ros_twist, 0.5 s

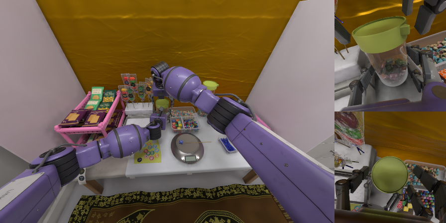R 902 -10 563, 35 -2 -94, -5 -100 0, 104. L 891 -7 476, 92 -18 -34, -19 -98 0, 81. Camera 306 -5 974, 77 -5 -64, -6 -100 0

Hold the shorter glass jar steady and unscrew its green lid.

right_twist: {linear: {x: 0.000, y: 0.000, z: -0.004}, angular: {x: 0.00, y: 0.00, z: 0.00}}
right_gripper: {position: 0.070}
left_twist: {linear: {x: 0.000, y: 0.000, z: 0.000}, angular: {x: 0.00, y: 0.00, z: 0.00}}
left_gripper: {position: 0.070}
